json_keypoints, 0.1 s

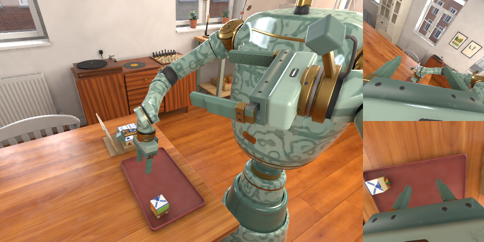R 474 -186 90, 15 0 -99, 7 -100 1, 64. L 429 145 532, 38 -92 -7, -87 -39 30, 110. Base. Camera 638 394 649, -42 -74 -53, -87 49 0
{"right": {"points": [455.8, -185.9, 208.3, 470.4, -144.5, 89.0, 476.6, -228.2, 90.2]}, "left": {"points": [383.0, 255.5, 540.9, 372.3, 119.9, 552.2, 485.6, 170.1, 512.7]}, "base": [0.0, 0.0, 0.000]}

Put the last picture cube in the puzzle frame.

{"right": {"points": [465.4, -121.9, 209.3, 472.4, -80.8, 89.2, 480.1, -164.3, 90.4]}, "left": {"points": [382.9, 255.7, 540.9, 372.2, 120.1, 552.2, 485.5, 170.2, 512.8]}, "base": [-0.1, -0.1, 0.000]}
